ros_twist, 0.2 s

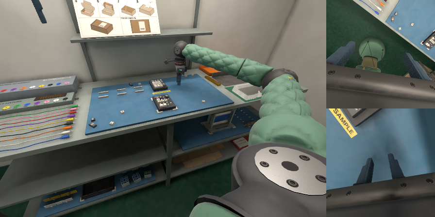R 711 -675 52, 0 0 -100, 79 -61 0, 34. L 640 -27 436, 0 0 -100, 0 -100 0, 110. Base. Camera 128 -61 461, 62 -51 -60, -64 -77 0

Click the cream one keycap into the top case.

right_twist: {linear: {x: 0.066, y: -0.222, z: -0.007}, angular: {x: 0.01, y: 0.01, z: -0.35}}
right_gripper: {position: 0.034}
left_twist: {linear: {x: 0.000, y: 0.000, z: 0.000}, angular: {x: 0.00, y: 0.00, z: 0.00}}
left_gripper: {position: 0.110}
cmd_vel: {linear: {x: 0.000, y: 0.000}, angular: {z: 0.00}}
